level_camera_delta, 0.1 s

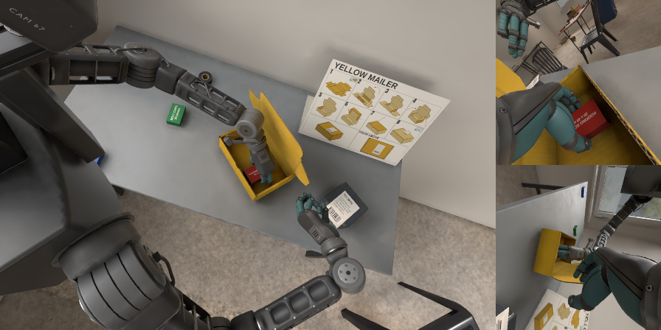R 300 726 156, 37 47 80, -91 0 42, 35, tips 15 22 124, 24 72 125, 6 72 125, -10 40 66. L 165 887 299, 10 99 6, -52 1 85, 61, tips 15 -8 124, 24 -84 125, 6 -84 125, -11 -43 56. Base. Camera 913, 13 93 34, 99 -14 0

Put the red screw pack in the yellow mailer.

R500500500500500500499t501500499i500500500m500500500r500500500 L500480499500500500519t500509500i500490500m500491500r500501505 B500500500
